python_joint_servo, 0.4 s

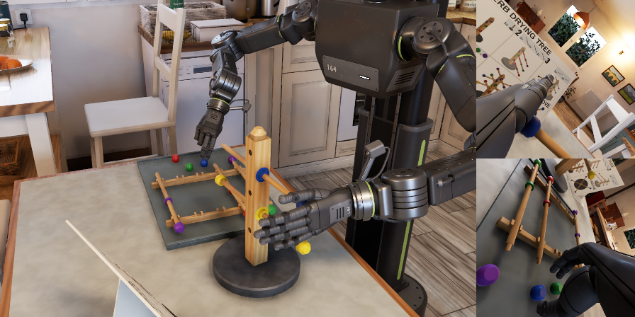R joints 44 63 -68 125 35 -53 18, 462 -196 56, 21 -20 -96, 71 71 0, 41, tips 12 13 104, 20 66 105, 5 66 105, -9 34 56, -18 33 50. L joints 40 56 -36 73 136 -28 19, 659 332 229, 37 -93 -7, -92 -37 12, 24, tips 46 -87 62, 23 -120 81, 3 -127 88, -15 -119 86, -33 -103 72. Torso joints 699. Base. Camera 1090 821 611, -53 -73 -44, -81 59 0
right.servo_j([0.769, 1.102, -1.187, 2.175, 0.612, -0.928, 0.322])
right.gripper.move(0.041)
right.move_thumb(0.012, 0.013, 0.104)
right.move_index(0.020, 0.066, 0.105)
right.move_middle(0.005, 0.066, 0.105)
right.move_ring(-0.009, 0.034, 0.056)
right.move_little(-0.018, 0.033, 0.050)
left.servo_j([0.703, 0.975, -0.634, 1.271, 2.379, -0.492, 0.324])
left.gripper.move(0.024)
left.move_thumb(0.046, -0.087, 0.062)
left.move_index(0.023, -0.120, 0.081)
left.move_middle(0.003, -0.127, 0.088)
left.move_ring(-0.015, -0.119, 0.086)
left.move_little(-0.033, -0.103, 0.072)
torso.move(0.699)
base.move(0.000, 0.000, 0.000)

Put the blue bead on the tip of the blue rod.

right.servo_j([0.729, 1.085, -1.201, 2.106, 0.576, -0.863, 0.310])
right.gripper.move(0.030)
right.move_thumb(0.012, 0.018, 0.104)
right.move_index(0.020, 0.061, 0.105)
right.move_middle(0.005, 0.061, 0.105)
left.move_index(0.023, -0.121, 0.081)
left.move_middle(0.003, -0.130, 0.085)
left.move_ring(-0.015, -0.121, 0.082)
